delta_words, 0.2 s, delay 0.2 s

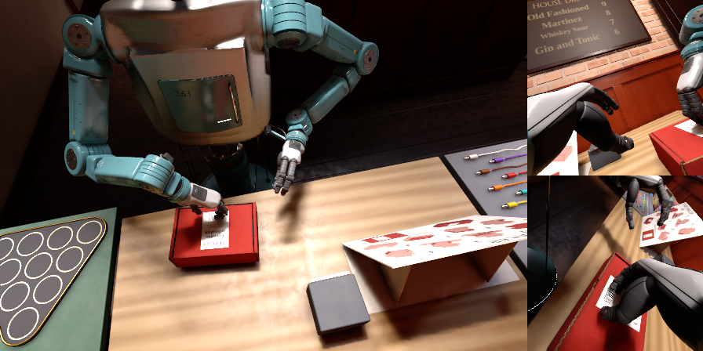R -200 707 372, -16 99 1, 99 16 -4, 36, tips 15 21 124, 21 72 125, 4 72 125. L 1 641 407, -36 56 -74, -13 76 64, 60, tips 15 -9 125, 21 -84 126, 4 -84 125. Base. Camera 808, -5 82 57, 100 6 0

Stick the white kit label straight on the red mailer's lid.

R left 10 down 5 cw 2 tipleft 7 open 1t500500500i500501500m500501500 L right 0 close 1t500499500i500501500m500500500 B500500500
